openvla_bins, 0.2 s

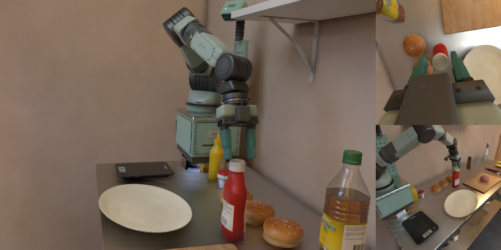R 130 73 881, 5 99 -15, -96 0 -27, 53. Camera 450, 4 -98 -18

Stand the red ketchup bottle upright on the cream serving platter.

128 134 130 128 130 128 128
